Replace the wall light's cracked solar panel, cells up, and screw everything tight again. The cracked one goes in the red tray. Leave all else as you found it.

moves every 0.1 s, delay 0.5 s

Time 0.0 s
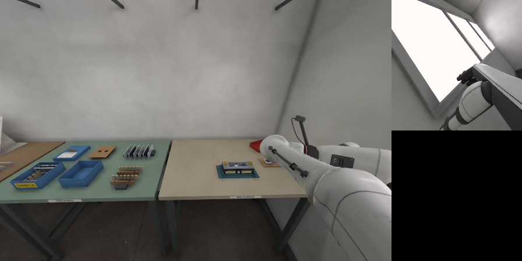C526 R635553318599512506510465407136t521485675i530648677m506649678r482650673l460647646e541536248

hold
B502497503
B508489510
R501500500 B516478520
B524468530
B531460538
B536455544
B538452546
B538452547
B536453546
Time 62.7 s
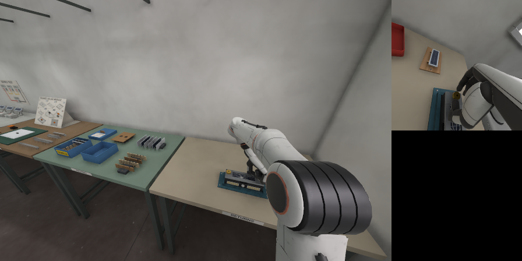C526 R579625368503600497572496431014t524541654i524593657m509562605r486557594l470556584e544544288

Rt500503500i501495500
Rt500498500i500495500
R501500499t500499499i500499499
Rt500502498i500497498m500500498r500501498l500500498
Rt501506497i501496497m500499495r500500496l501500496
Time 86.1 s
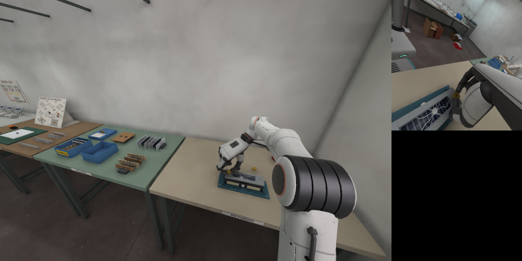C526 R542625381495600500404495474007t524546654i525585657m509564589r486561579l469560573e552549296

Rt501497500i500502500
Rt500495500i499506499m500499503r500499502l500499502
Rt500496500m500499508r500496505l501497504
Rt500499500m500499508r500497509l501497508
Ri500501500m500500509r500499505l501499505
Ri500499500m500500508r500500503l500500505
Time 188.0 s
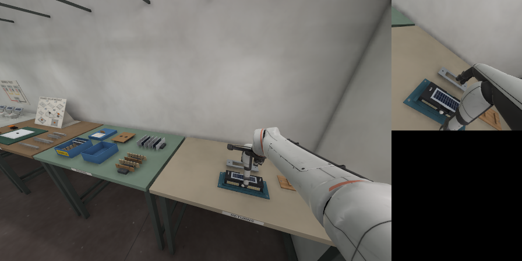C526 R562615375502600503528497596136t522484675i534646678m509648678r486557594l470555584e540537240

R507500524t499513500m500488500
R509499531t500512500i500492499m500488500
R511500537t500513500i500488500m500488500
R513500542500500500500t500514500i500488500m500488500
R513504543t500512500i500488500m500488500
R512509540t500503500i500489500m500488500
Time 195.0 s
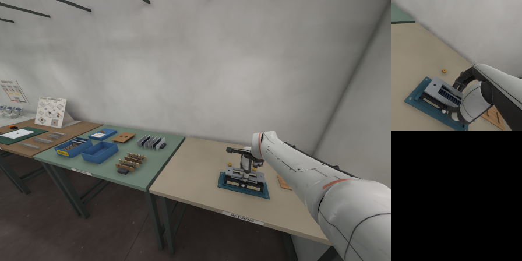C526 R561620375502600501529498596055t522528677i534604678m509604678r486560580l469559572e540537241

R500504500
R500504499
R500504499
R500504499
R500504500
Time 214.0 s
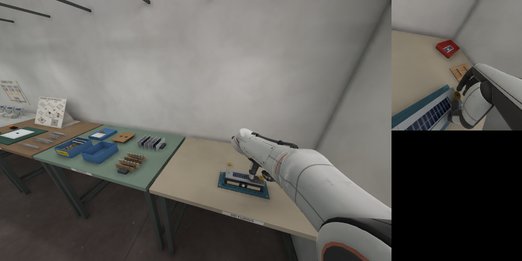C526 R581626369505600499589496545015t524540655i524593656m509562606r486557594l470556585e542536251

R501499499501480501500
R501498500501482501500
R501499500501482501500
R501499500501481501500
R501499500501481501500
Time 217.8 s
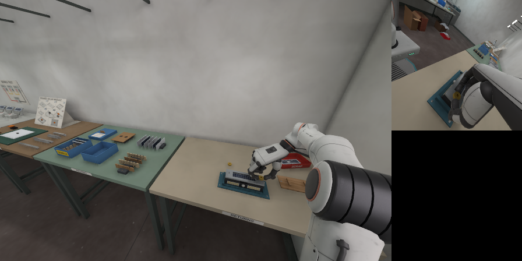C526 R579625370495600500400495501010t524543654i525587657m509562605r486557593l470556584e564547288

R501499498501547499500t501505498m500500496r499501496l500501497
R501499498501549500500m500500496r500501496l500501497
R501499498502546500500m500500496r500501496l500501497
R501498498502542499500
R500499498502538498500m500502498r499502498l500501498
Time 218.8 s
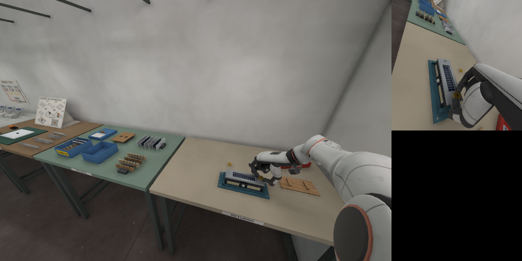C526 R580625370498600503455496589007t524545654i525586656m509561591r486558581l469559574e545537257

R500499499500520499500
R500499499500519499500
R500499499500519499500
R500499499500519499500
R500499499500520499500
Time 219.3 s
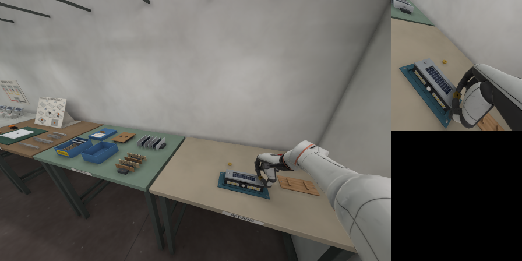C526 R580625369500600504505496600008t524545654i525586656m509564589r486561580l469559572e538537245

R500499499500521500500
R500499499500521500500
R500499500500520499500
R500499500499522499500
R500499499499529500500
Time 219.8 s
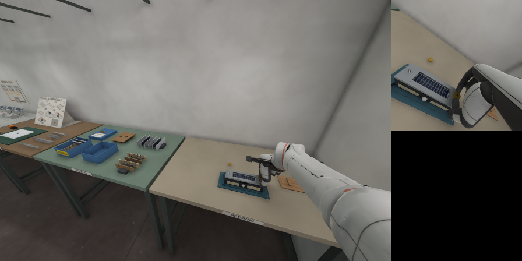C526 R581625369502600503545496589008t524545654i525586656m509564589r486561580l469559572e538537241

R500499499500535500500
R500499500499540499500
R499500500499544499500
R499500500499546500500
R499500500498548500500
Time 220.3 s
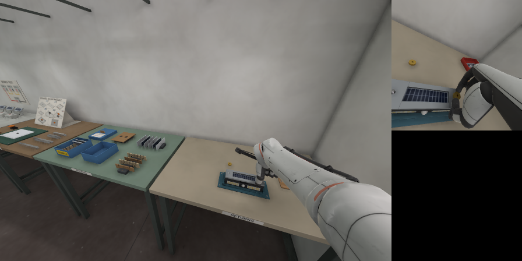C526 R581625369503600502579496562008t524545654i525586656m509564589r486561580l469559572e541537245

R499500500498549501500
R499500500498549501500
R499501499498538501500t501503499i501497499
R500501500498519501500t501500500i500500501
R501500499499494501500t500499500i500501500
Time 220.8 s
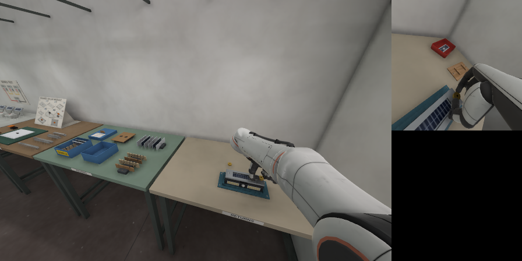C526 R580625369505600501600495493008t524544655i525585656m509564589r486561580l469559572e542538269

R501500498499469501500t500498500i499502499
R500499498500454501500t500498500i500502499
R500499498500451501500t500497500i500503500
R501499498500452501500t500496500i500503500
R500499499501453501500t500498500i499504500m500499506r500499502l501498503
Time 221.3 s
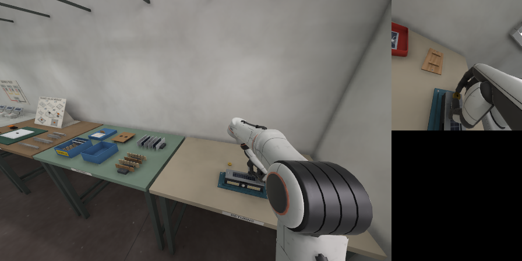C526 R580625369504600497580495441010t524543655i525586657m509564589r486561580l469559572e543543285

R500499499502455501500t500501500m500498510r500497509l501496505
R500499499502460500500t500501500m500497511r500499507l500499506
R500499499502465500500t500501500m499500508r500499504l500499504
R500499499501468501500m499501506r500500503
R501499499502474501500l500500502
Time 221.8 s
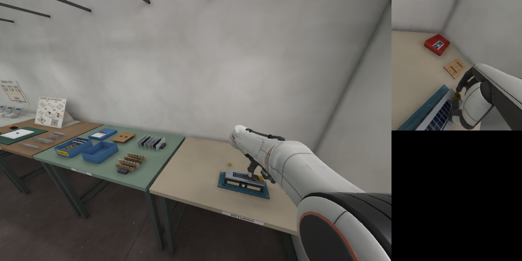C526 R581625369504600498599496516016t524540655i525590656m509564589r486561580l469559572e542537257

R501499499502479501500m500500503r500500503l501500502
R501499499501481501500r500500503l501500502
R501499500501481500500r500500503l501500502
R501499500501481500500l500500502
R501499500501481501500r500499502l500500503
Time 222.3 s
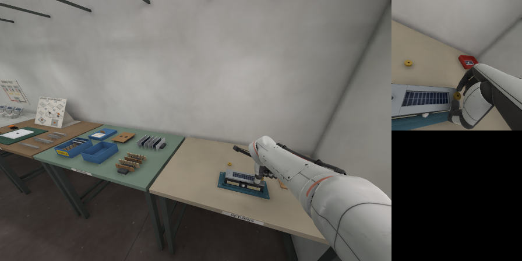C526 R580625369504600501565497576015t524540655i524593657m509562603r486558588l469556579e540537242

R502499500501481501500
R501500500501481501500l501499502
R501500500501481501500
R500499500500480501500
R500499500500478501500
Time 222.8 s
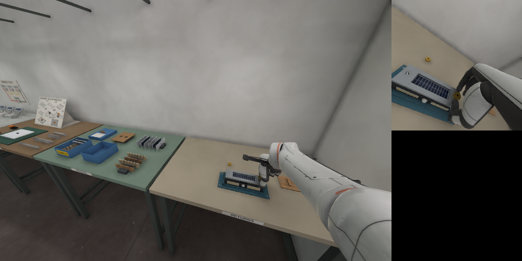C526 R580625369503600503533496594015t524540655i524593657m509561605r486558593l469556582e538537242

R500500501500475501500
R501500501500474501500
R500500500500472502500
R500499500500467502500
R500500501500462501500
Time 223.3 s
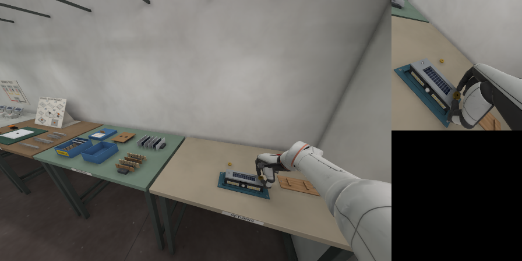C526 R580625369502600504491496600015t524540655i524593657m509561605r486557594l470555585e540536248

R500500501499458501500
R500500500498453501500
R500501500498452501500
R499501500498452502500
R499500500498462502500
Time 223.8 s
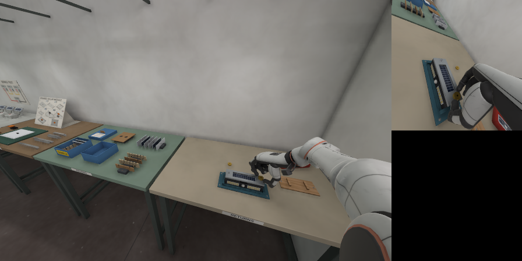C526 R580625370499600505443496582015t524540655i524593657m509561605r486557594l470555585e549537263

R499500500498482501500
hold
R500500499498500500500
hold
hold
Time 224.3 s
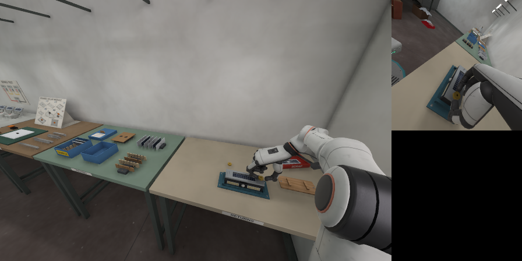C526 R579625370496600503401496510015t524540655i524593657m509561605r486557594l470555585e563546286

Rt500505500i501495500
hold
Ri500495500
Rt500502500i500495500
Rt500498499i500498499
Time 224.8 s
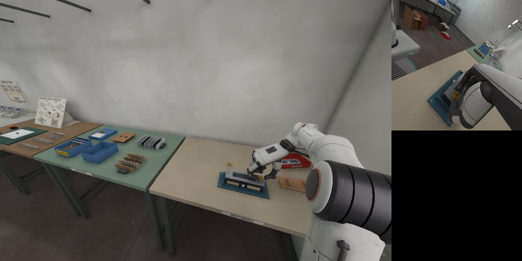C526 R579625370496600501400496501015t524540655i524593657m509561605r486557594l470555585e563547288

Rt501500499i501497498m500500497r500500497l500501498
Rt501503498i501495497m500500495r500500496l501500496
Rr500500496l501501496
R500499498500503500500t500505499i501493498m500500495r500500496l501501496
R500498498500511500500m500500496r500500496l501501496
R500498498500522500500m500500496r500500496
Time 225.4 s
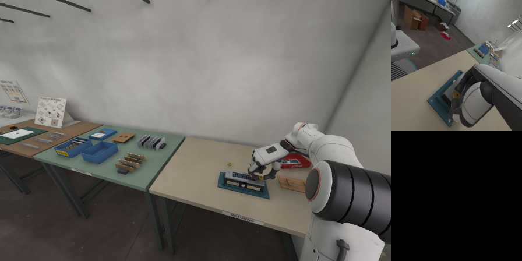C526 R579625370496600501400496501010t524544654i525588657m509561605r486557593l470555584e563547288

R501499498501536500500t501505498m500500496r499501496l500501497
R501499498501545500500m500500496r499501496l500500497
R501498498501549500500m500500496r499501496l500501497
R501498498502547499500m500501496r500501496l500501497
R500498497502543499500
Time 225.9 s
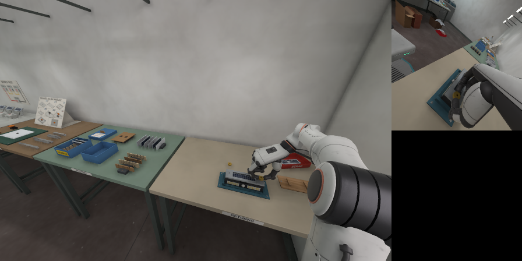C526 R579625370496600500402496518007t524545654i525586656m509562597r487557586l471557578e562545283

R500498498502539499500m500502498r500502498l500501498
R500499498502533499500
R500499498502528499500
R500499498501525498500m500500499r499502499
R499499498500525498500
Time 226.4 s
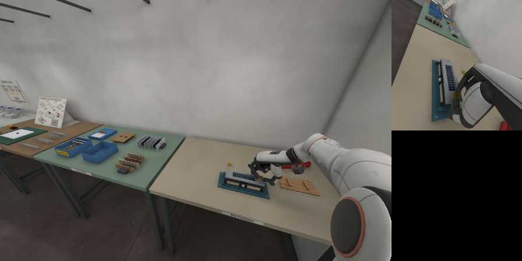C526 R580625370498600502448497585008t524545654i525586656m509562591r486558581l469558573e548537261

R499499499500523499500
R499499499501520499500
R499499499501519499500
R499499499500519499500
R500499499500520499500
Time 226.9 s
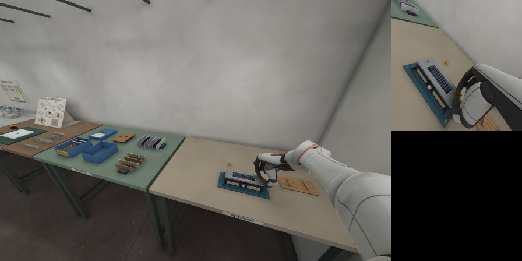C526 R580626369500600503500497600008t524545654i525586656m509564589r486561579l469559572e539537247

R499499499500520499500
R499499499500520499500
R500499499500521499500
R500499499499521499500
R500499500499522499500
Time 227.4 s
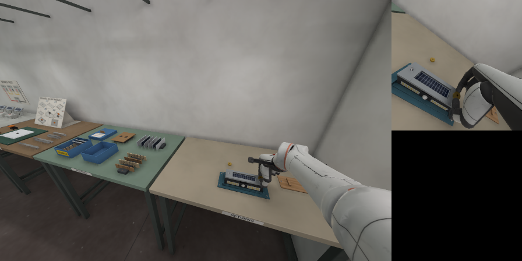C526 R580626369502600504537496593008t524545654i525586656m509564589r485561579l469559572e538537241

R500499500499529499500
R500499499500536499500
R499499500500540499500
R499499500499544500500
R499499500498547500500
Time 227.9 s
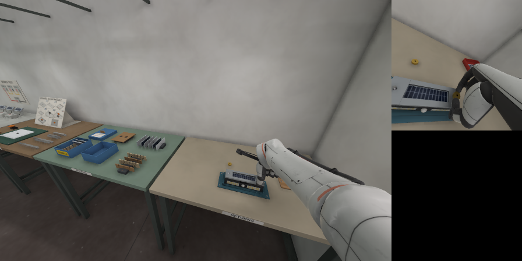C526 R581625369503600503570496571008t524545654i525586656m509564589r485561579l469559572e540537242

R500499500498548500500
R499500501498549500500
R499500500498549500500
R499500500498538500500t501503499i500498499
R500500500499519500500t500499500i500499500
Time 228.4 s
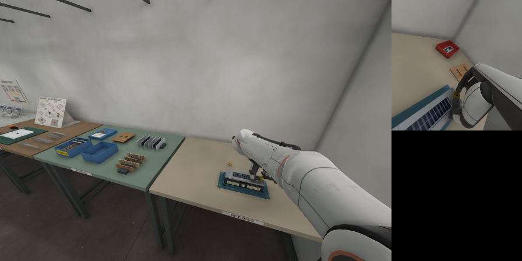C526 R580625368504600501600496502008t524545654i525586657m509564589r485561579l469559572e542537263

R501499499499494500500i500501500
R501499498499469500500t500498500i500501500
R501499498500454501500t500498500i500502500
R500499498500450501500t500497500i500503500
R501499499501452500500t500496500i500504500
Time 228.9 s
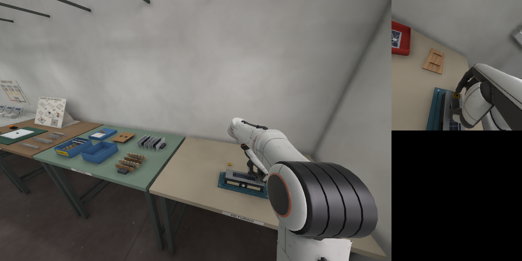C526 R580625368503600497577496436009t524544654i525586657m509564589r485561579l469559572e543544286

R500499499502453500500t500498500i499504499m500499505r500499502l500499502
R500498499502455500500t500500501m500498510r500497509l501497508
R500498499502459500500m500498512r500499507l500499506
R500499499501464501500t500501500m500500509r500499504l501499503
R501499499501468501500m500500506r500498505l501498504
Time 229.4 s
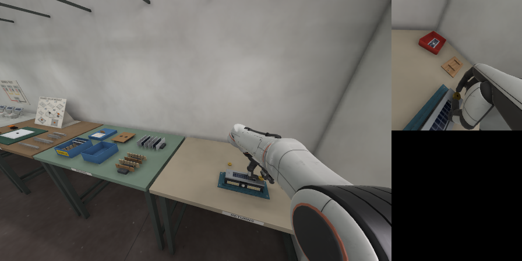C526 R581625369504600498600496508015t524540654i525590657m509564589r485561579l469559572e542537263

R502498499502474500500l502498504
R501498499502479500500m500500503r500498505l501499505
R500499500502481501500r500500503
R501499500501481501500
R501499500501481501500l500500501
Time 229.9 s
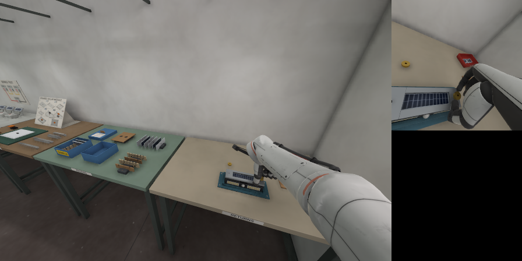C526 R580626369504600500568497573015t524540655i524593656m509562603r486558587l469556579e540537243

R501499500501481501500
R501500500501481501500r500500501
R501500500501481501500
R501499500500481501500
R500499500500480501500
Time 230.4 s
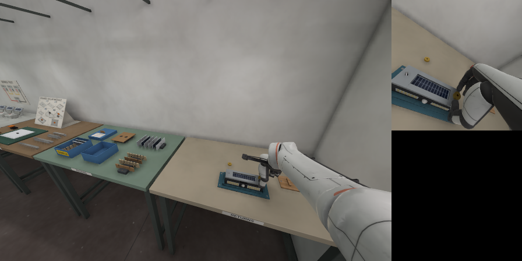C526 R580625369503600503536496593015t524540655i524593656m509561605r486557593l470555584e538537241

R500500500500477501500
R500500500501475501500
R500499501501473501500
R500499501500472501500
R500500500499467501500
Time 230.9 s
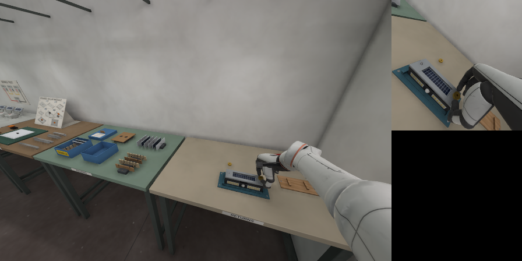C526 R580625369501600504499496600015t524540655i524593656m509561605r486557594l469555585e539537246

R500501500499462501500
R500501500499457501500
R499500500498452502500
R499500500498452502500
R500501500498453501500
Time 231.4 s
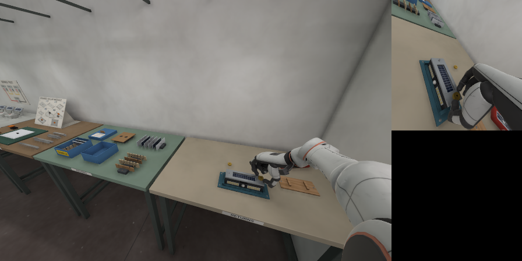C526 R580625370500600505448496585015t524540655i524593656m509561605r486557594l469555585e547537259

R500501500498465501500
R499500500497484501500
hold
hold
R500500499
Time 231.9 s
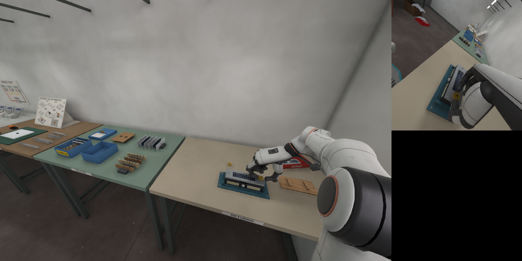C526 R579625370497600504401496515015t524540655i524593656m509561605r486557594l469555585e561544283

hold
hold
hold
R499500499
hold
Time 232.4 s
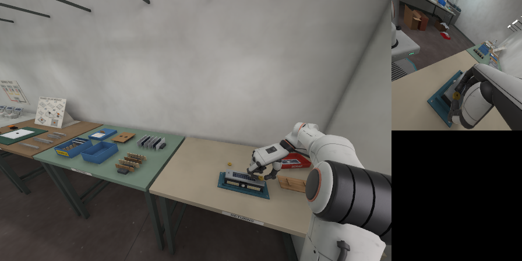C526 R579625370495600501400495501015t524540655i524593656m509561605r486557594l469555585e563547288

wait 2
R500498499
Rt500503500i500498500
Rt500505500i500496500
Ri500496500
Rt500503500i500495500
R500499499t500497500i500495500
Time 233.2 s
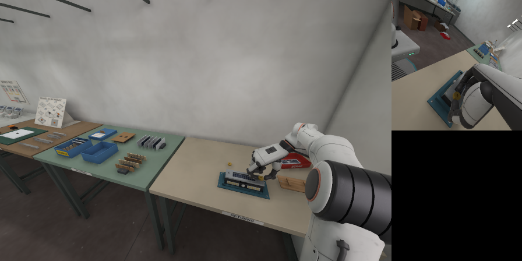C526 R579625370495600500400495501015t524540655i524593656m509561605r486557594l469555585e563547288

hold
Rt500500499i500499499
Rt501504499i501498498m500500498r500501498l501501498
Rt501506498i501496497m500499495r500500496l501501496
Rt501505498i501495498r500500496
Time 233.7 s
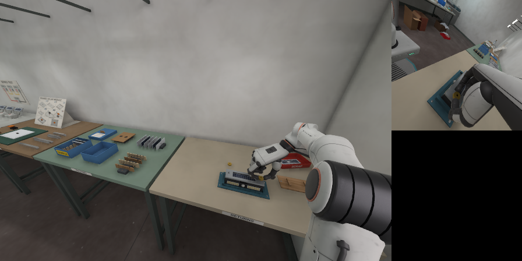C526 R579625370495600500400495501009t524544655i525588657m509561605r486557594l469555585e563547288

R500499499500501500500t500505498i500494498m500500495r500500496l501501496
R500499499500507500500m500500495r500500496l501501496
R500499499501517500500t500505499i501495498r500501496
R501499498501531500500m500500496r500501496l500501497
R501499498500542500500m500500496r500501496l500501497
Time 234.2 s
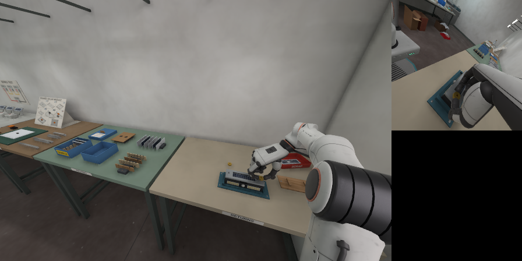C526 R579625370495600500400495501007t525545654i525587656m509561601r486557590l470556581e563547288

R501499498501548499500m500500496r500501496l500501497
R501499498502548499500m500501496r500501496l500501497
R500499498502545499500
R500499498502540499500m500502498r499502498l500501498
R500499498502535499500
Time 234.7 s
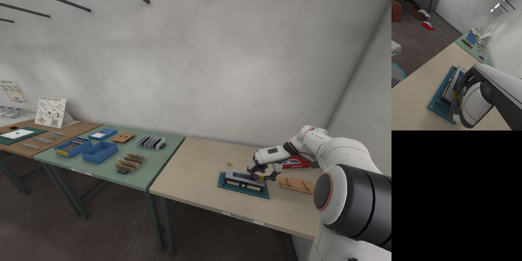C526 R579625370496600501414496551007t523545654i525586656m509561594r486558584l470558576e558542277

R500499498502529499500m500502498r499502499
R500499498501526498500
R500500498500525498500
R499500498500523499500
R499499499501521499500
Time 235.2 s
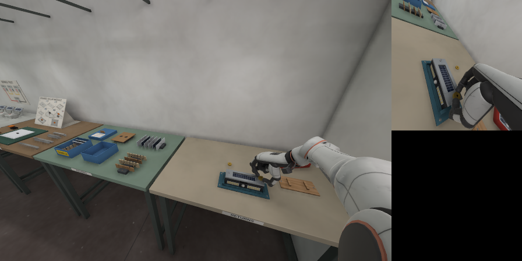C526 R580625370498600503468496595008t523545654i525586656m509563590r486560580l469559573e544536255

R500499499501520499500
R500500499500519499500
R500500499500519499500t502505498r500501499
R499500499500519499500
R499500499500520499500
